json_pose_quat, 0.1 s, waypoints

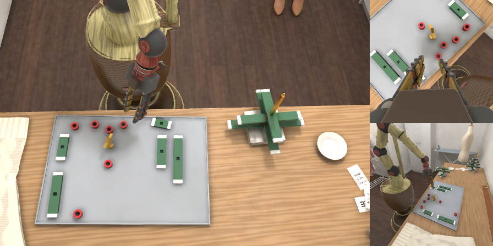R 448 52 112, 31 -28 -91, -68 -73 -1, 43. Base. Camera 955 174 1080, -43 5 -90, 3 100 4
{"arm": {"position": [0.448, 0.052, 0.112], "rotation": [0.075, 0.908, -0.359, 0.203], "gripper": 0.043}, "base": [0.000, 0.000, 0.000]}

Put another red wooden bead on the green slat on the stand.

{"arm": {"position": [0.453, 0.010, 0.077], "rotation": [0.085, 0.900, -0.370, 0.213]}, "base": [0.000, 0.000, -0.001]}
